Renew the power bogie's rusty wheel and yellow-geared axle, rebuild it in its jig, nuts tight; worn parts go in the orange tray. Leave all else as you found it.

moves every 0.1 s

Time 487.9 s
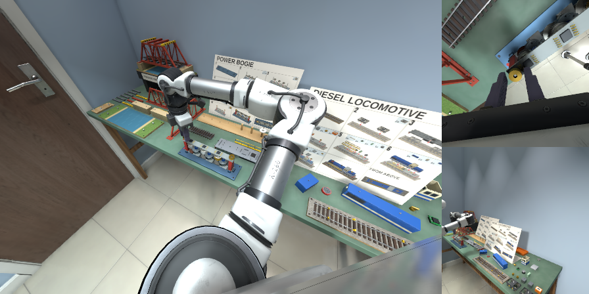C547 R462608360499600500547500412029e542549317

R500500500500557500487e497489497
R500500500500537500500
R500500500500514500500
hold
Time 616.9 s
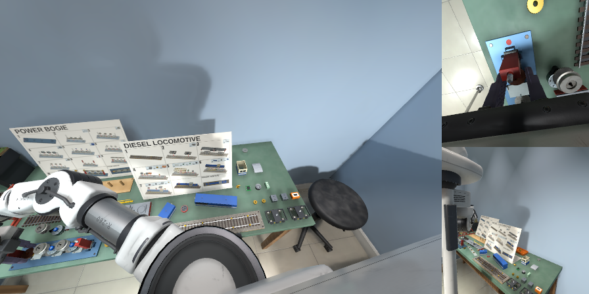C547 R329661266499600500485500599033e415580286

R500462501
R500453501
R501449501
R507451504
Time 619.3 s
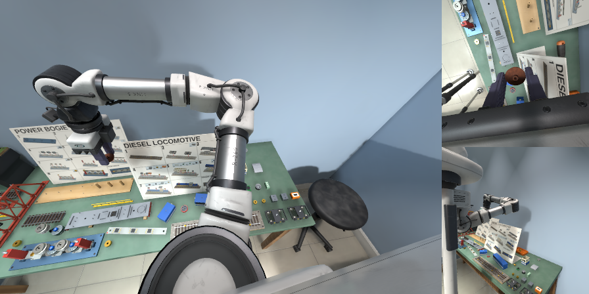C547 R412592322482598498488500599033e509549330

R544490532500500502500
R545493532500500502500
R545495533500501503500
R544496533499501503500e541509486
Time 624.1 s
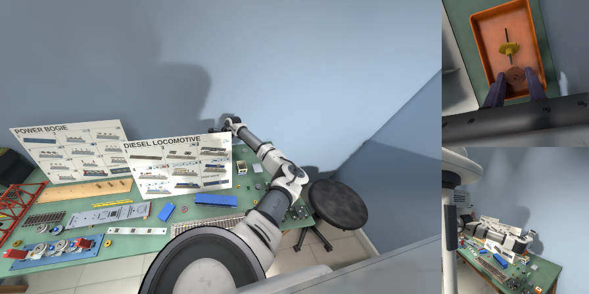C547 R493667388465594497491500600033e554605309

hold
hold
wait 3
R503494500
R506487500
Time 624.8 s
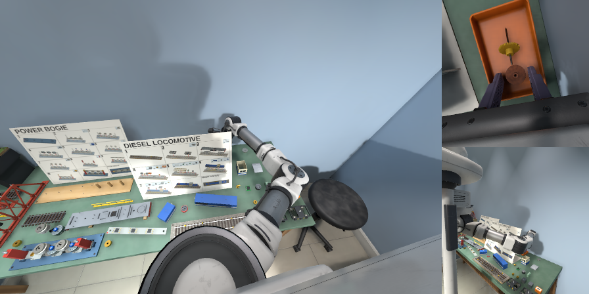C547 R493666388465594497491500600042e555605309

R510478499
R514472499
R517472499502496499500
R520478500504491497500
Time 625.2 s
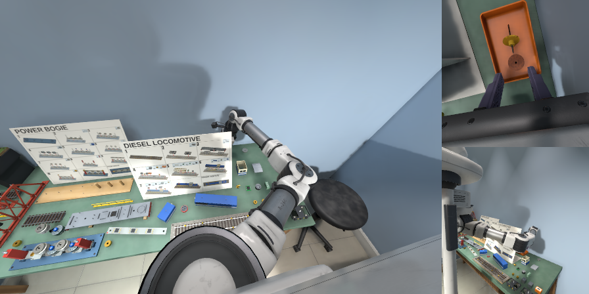C547 R499655388466594498490498599042e558600307

R522487500505486495500
R524493501507482494500
R528497502508477493500
R532498503509473491500
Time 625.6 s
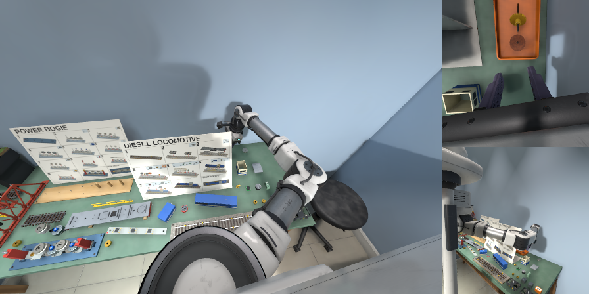C547 R508651388472596499469492595042e562595305

R533498503509470490500
R534499503508469490500
R534501504507470490500e505493496
R532505506506471489500e503496497
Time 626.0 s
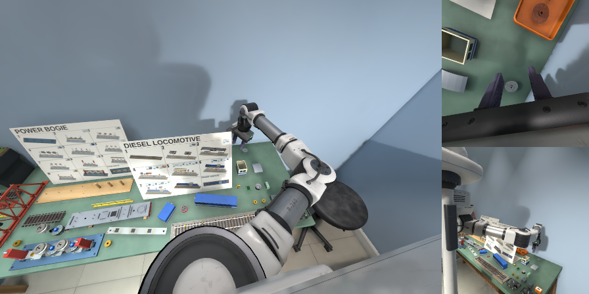C547 R522651390486599503430488571042e564591303

R527510509505473490500
R523514511504476491500
R517516511502480492500
R512516510501484494500
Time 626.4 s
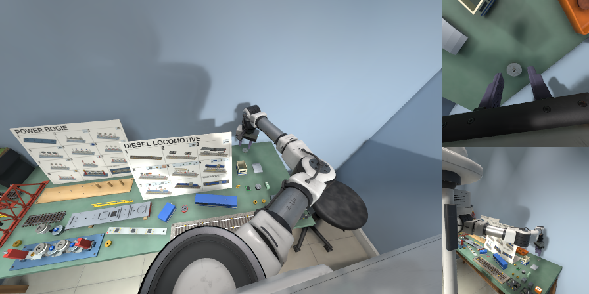C547 R533656393498600506408496539042e563591304

R507513507501491496500
R504510503501496498500
R501505501
hold
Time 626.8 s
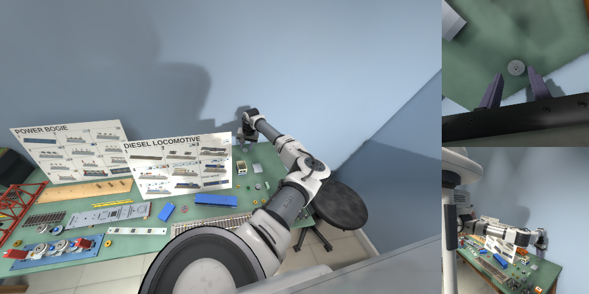C547 R536661396502600507404500528042e562592306

hold
R499506501
R499512502
R499515503
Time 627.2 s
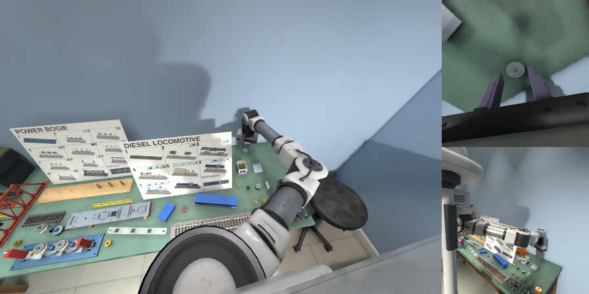C547 R535664396502600507404500528042e561593306

R500514502
R500512501
R501510501
hold
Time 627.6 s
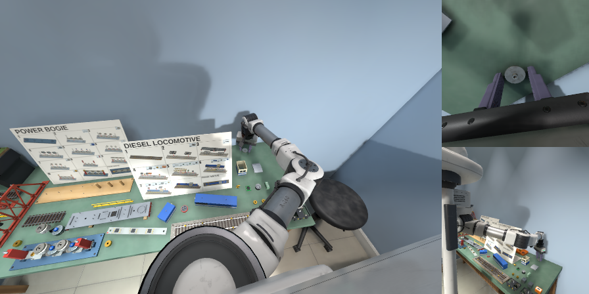C547 R536669397502600507404500528042e560595307

R500502500
hold
R500500500500500500460
R500500500500500500460
R500500500500500500460
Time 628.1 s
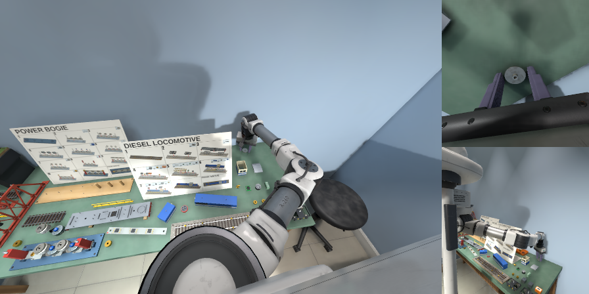C547 R535669397502600507404500528034e560596307

R500500500500500500466
hold
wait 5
R500494499
R500487499
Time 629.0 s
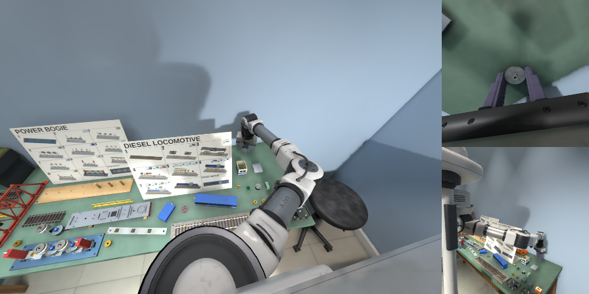C547 R535668397502600507404500528032e560595307

R500476498
R500466496
R499456495
R499450494499501500500
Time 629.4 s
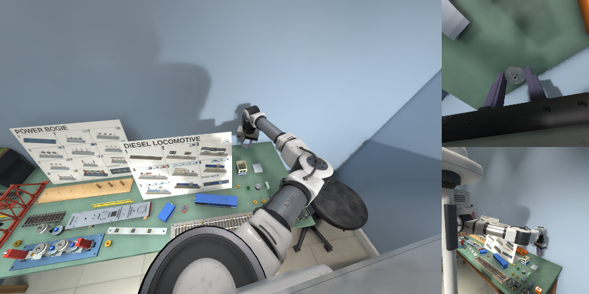C547 R535655395502600508404500528032e563588305

R499448492499504500500e507477494
R498448490499506500500
R496449489499509500500
R494450488499513501500
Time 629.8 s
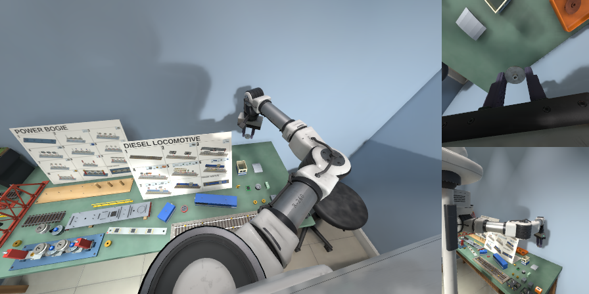C547 R535635392503600507406500534032e566578303

R494452486499515501500
R494453485499516500500
R493453485499517500500
R492453485500518500500
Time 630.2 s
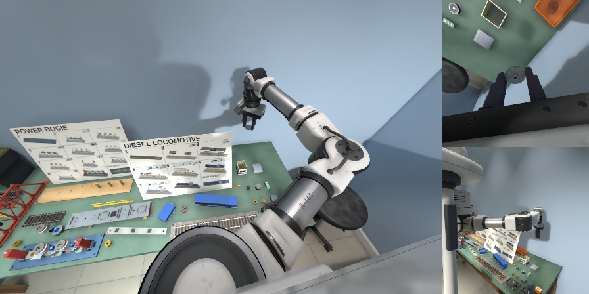C547 R532612386503600505418500557032e567567301

R491455484500519500500e499470493
R488459483499519501500e497465492
R483465480499521501500
R478472478499522500500
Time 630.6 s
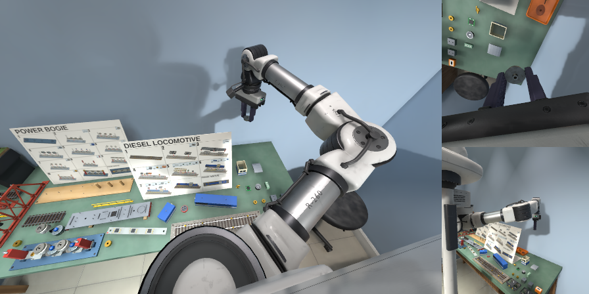C547 R527595378504600504437499578032e566554297

R474480476499523500500
R472486476499523500500
R471491476500522500500
R471494477500522500500
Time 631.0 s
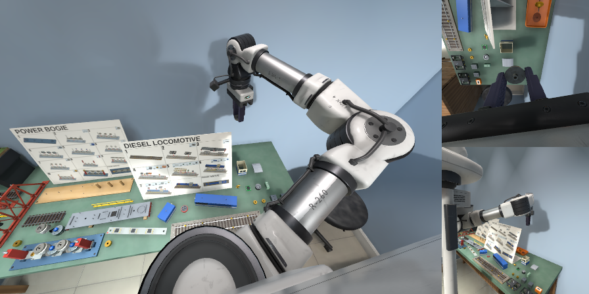C547 R515588368505600502466500594032e565547295

R472496477500521499500e496491500
R473498479499519499500e496496503
R478499484500515500500
R486499489500510500500
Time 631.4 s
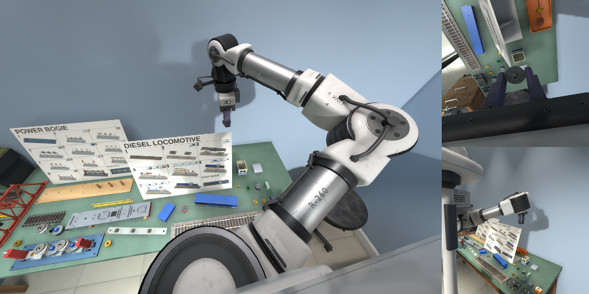C547 R504587359507600500493500600032e563544296

R493499494500505500500
hold
hold
hold
hold
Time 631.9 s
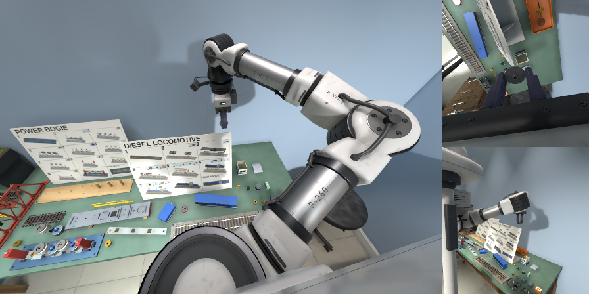C547 R502587358507600500497501600032e563543296

B500500501
B499503508
B497509521
B494516537
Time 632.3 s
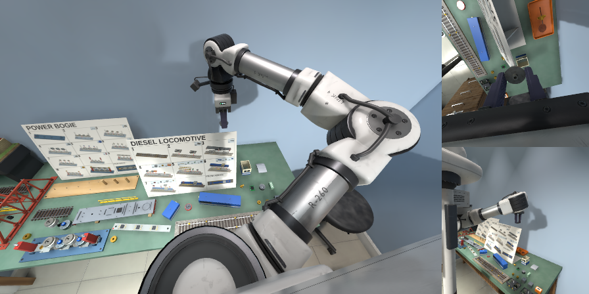C547 R502587358506600499497501600032e564543295

B491522551
B489526562
B488528568
B488528570
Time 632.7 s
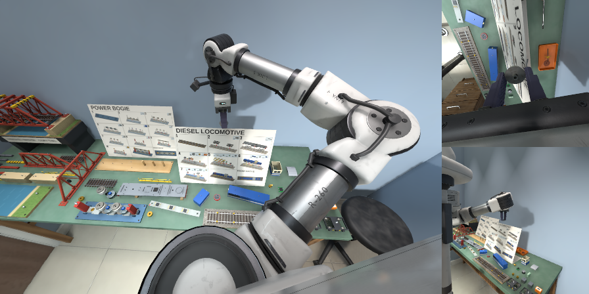C547 R502587358507600500497501600032e567543295

B488528569
B489526564
B491523555
B493517543
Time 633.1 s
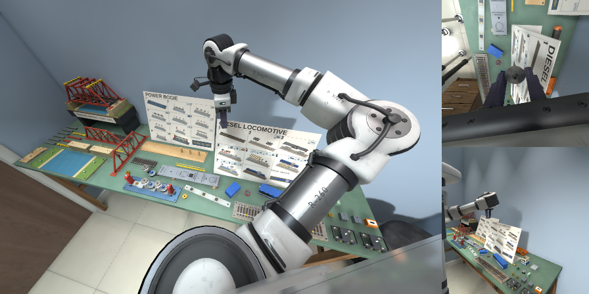C547 R502587358507600500497500600032e566543295

B495511528
B498505513
hold
hold
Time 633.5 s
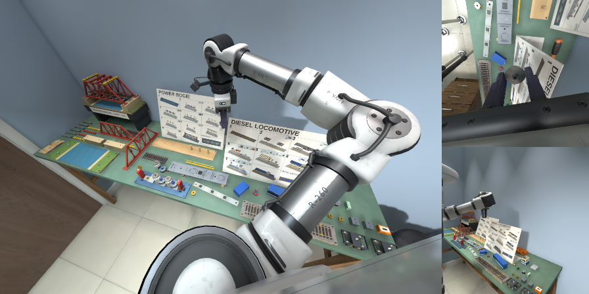C547 R502587358507600500497500600032e562543296

hold
hold
hold
hold
hold
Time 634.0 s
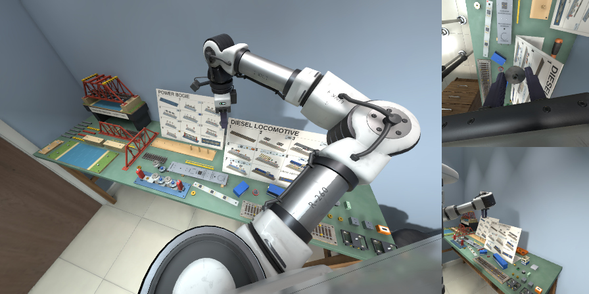C547 R502587358507600500497500600032e563543296

R492501499500501500500
R482502497500502500500
R468504496500503500500
R458507495500504500500
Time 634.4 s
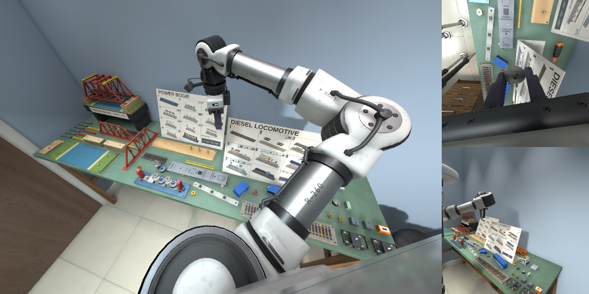C547 R495588357507600499500501600032e559542299

R451511494500504500500
R449514493500505500500
R449518493500505500500
R450520494501505500500e472515531
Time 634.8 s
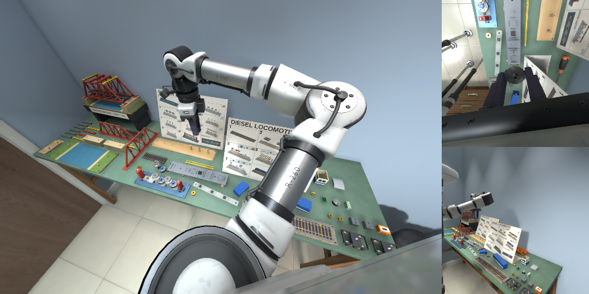C547 R474594354507600499507501600032e548541309

R451523495501504500500e472521531
R451525495500504501500
R452526495500504501500
R453526494500504500500
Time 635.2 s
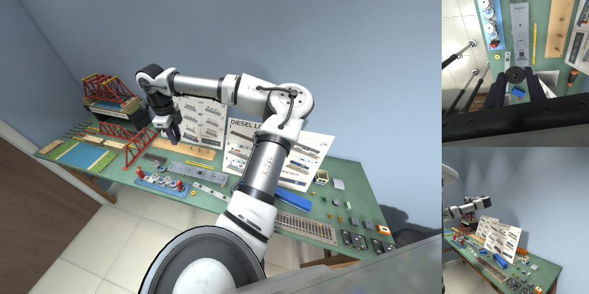C547 R453604352507600498513501599032e534548321

R453527494500504500500
R453527495501505500500
R453526495501505501500
R453526494500504501500
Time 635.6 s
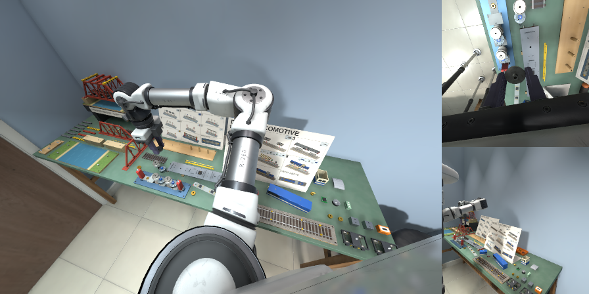C547 R436614349508600498519500598032e517552329

R453526495500504500500
R453527495501504500500
R457530495501504500500
R463532496500503501500
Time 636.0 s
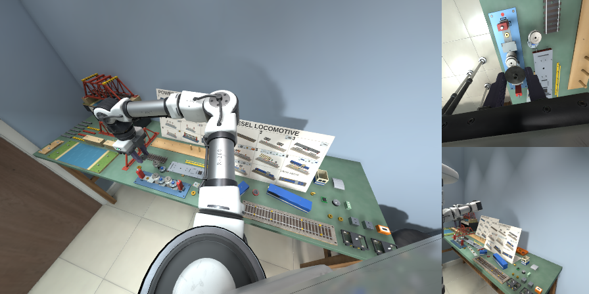C547 R414628346508600498526500597032e499558333

R474536497500502501500
R485538498
R493531499501501500500
R498521500
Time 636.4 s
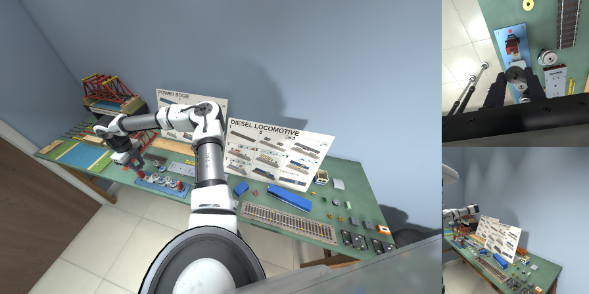C547 R406642345508600498528500596032e490566334

R500510501
hold
hold
hold
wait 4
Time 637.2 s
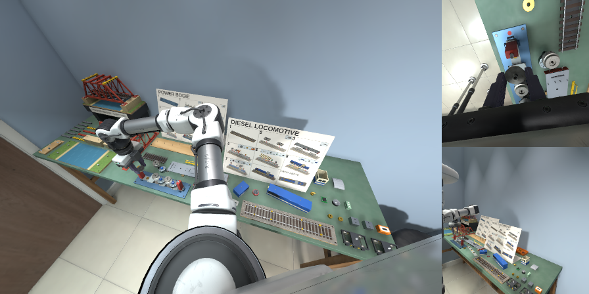C547 R406645346508600498528500596032e490568335

R500505501499500501500
R500510501
R500516501
R500520500
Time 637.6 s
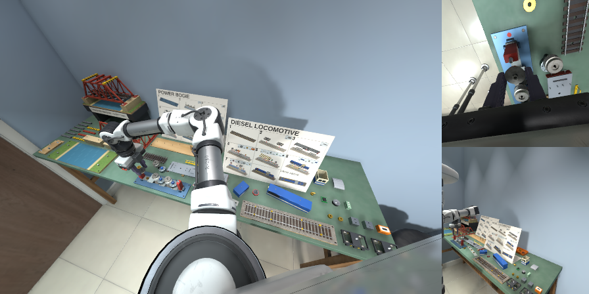C547 R406650346507600497528501596032e490570335

R500523500
R500522500
R500519500
R500514500
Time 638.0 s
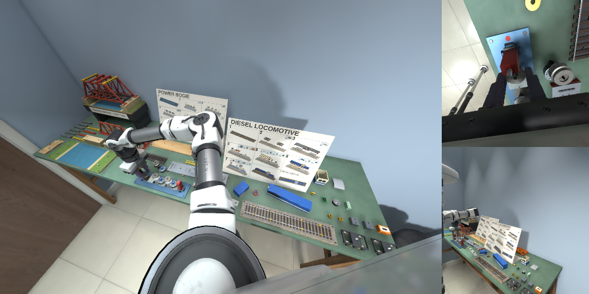C547 R406659346507600497528501596032e489575335

R499508500
hold
R500500500
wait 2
R501501500
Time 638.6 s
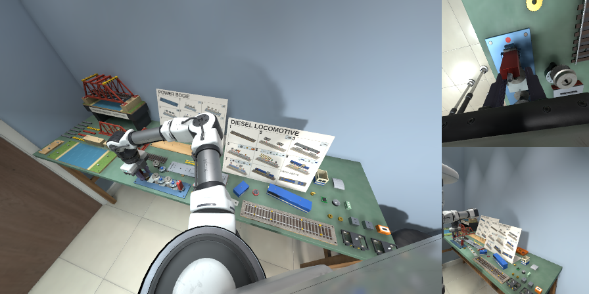C547 R406660346507600497528501596032e489576335

R501502500
R500504500
R500505500
R500506500
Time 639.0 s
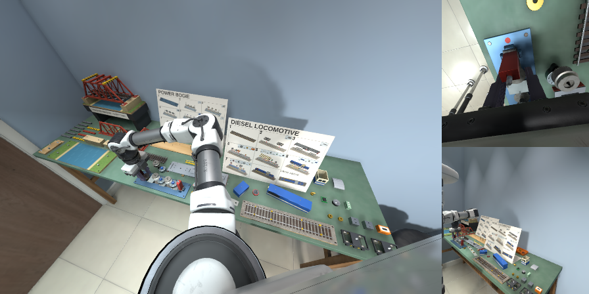C547 R406662346507600497528501596032e488577335

R500506500
R500506500
R500506500
R500506499
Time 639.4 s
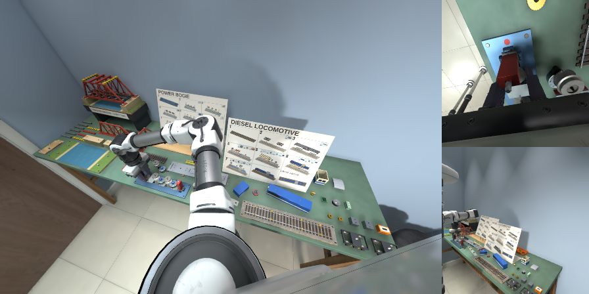C547 R406664346507600497528501596032e488578335

R500504499
hold
hold
R500501500500500500510
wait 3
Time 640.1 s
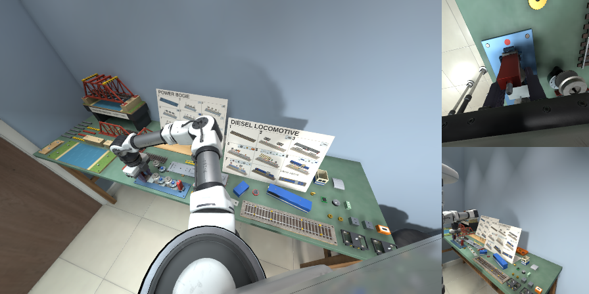C547 R406665346507600497528501596036e488579335

hold
hold
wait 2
R500494500
R500485500
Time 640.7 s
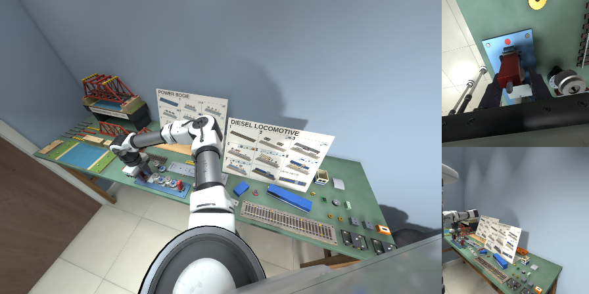C547 R406664346507600497528501596042e488578335

R501473501
R503465502501500500503
R509460505
R516461508500500501500
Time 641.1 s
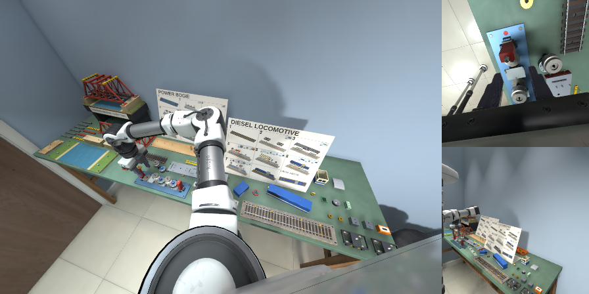C547 R408651347506600498528500596045e492570335

R527471514500501502500
R534483517501500503500
R535495518501500503500
R532504516501500503500
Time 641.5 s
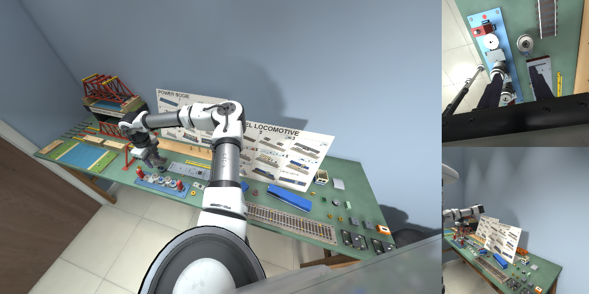C547 R422643354502600499528500596045e506565334

R527514514
R522521511500500502500
R512523507
R505519503
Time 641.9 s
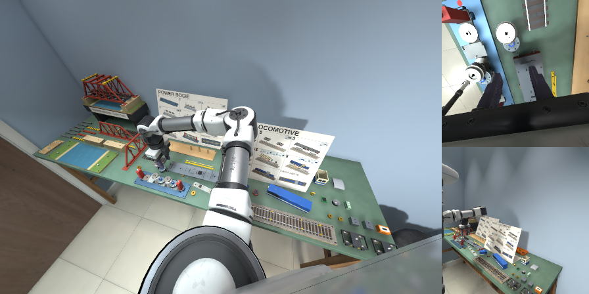C547 R430651358499600500528501596045e515569333

R500511500
hold
hold
hold
R495505502
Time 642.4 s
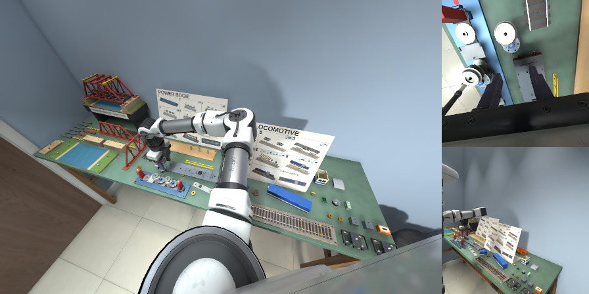C547 R430652358499600500528500596045e514571333

R489510504
R483514505
R482516506
R484518505
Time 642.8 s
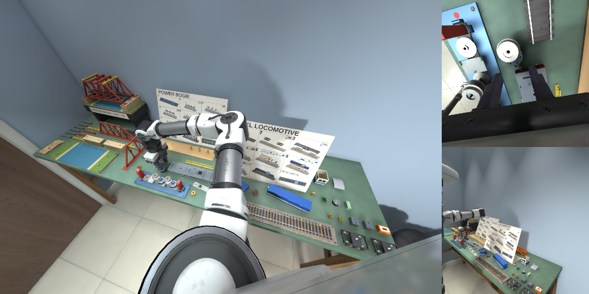C547 R424658360500600499528501596045e508575335

R488518504
R493517502
R497515501
R498513500
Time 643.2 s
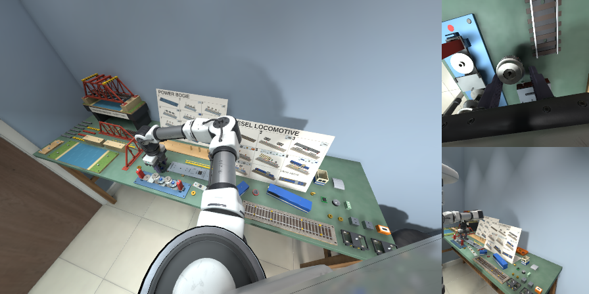C547 R420665361500600500528500596045e503579335

R499510500
R500506500
hold
hold
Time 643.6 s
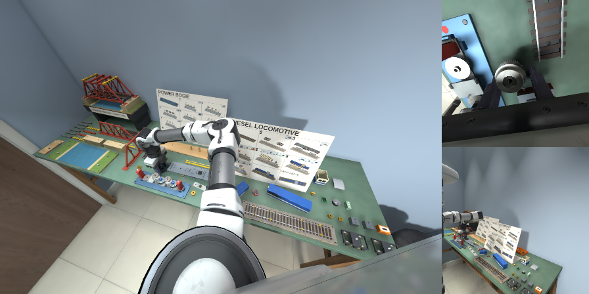C547 R420668361500600500528500596045e503581335

R500500500500500500460
R500500500500500500460
R500500500500500500460
R500500500500500500461
hold
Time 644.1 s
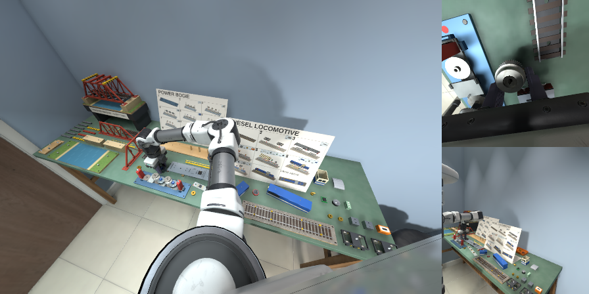C547 R420668361499600500528500596034e503581335

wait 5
R500494500
R500487500
R500482500
R500480500
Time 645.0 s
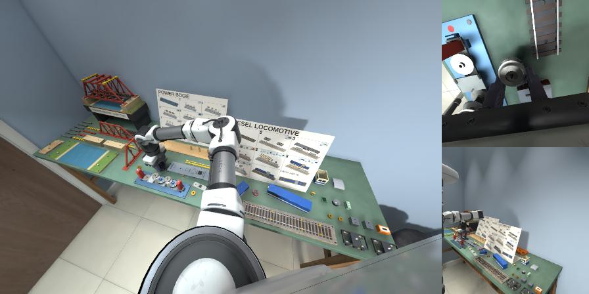C547 R420664361500600500528500596034e503578335

R499474499
R499468498
R498464495
R496465492
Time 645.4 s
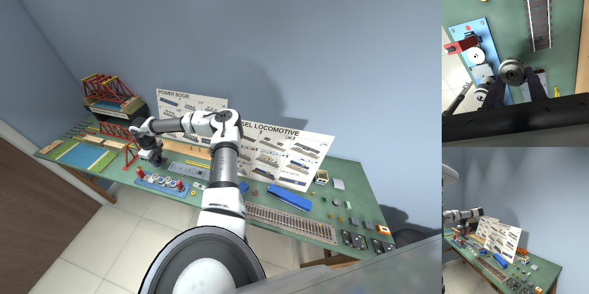C547 R420651360499600500528500596034e505571335

R492471485
R488479478500500499500e496490499
R486489475
R486499475
